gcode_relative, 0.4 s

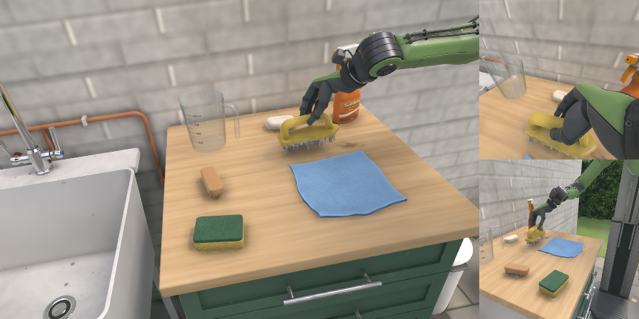R 489 -474 1007, 50 6 -87, 4 -100 -4, 21, tips 15 27 124, 21 63 125, 4 63 125, -12 58 122. Camera 736 229 1398, -8 -82 -57, -98 16 -9

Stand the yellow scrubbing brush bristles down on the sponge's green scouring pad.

G91 G1 X56.6 Y52.1 Z37.0 A1.0 B-0.5 C7.5 S6.4
